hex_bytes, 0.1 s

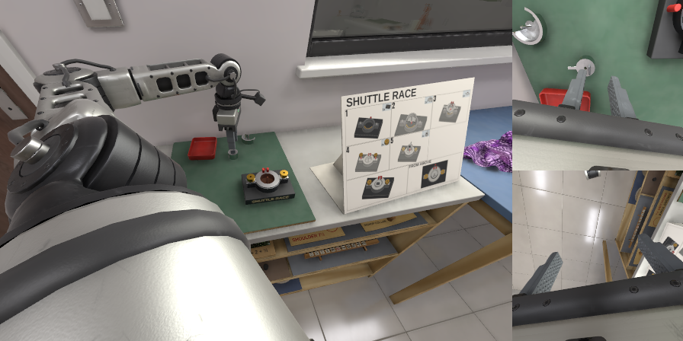R 299 80 -24, 0 100 0, -57 0 82, 110. L -73 360 495, 0 100 1, -7 1 -100, 33. Base. Head 55 45. Camera 452, 0 70 71, 100 0 0

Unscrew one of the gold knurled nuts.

80080080080080080000085E85F7E87E980AA43B3F800800800800800
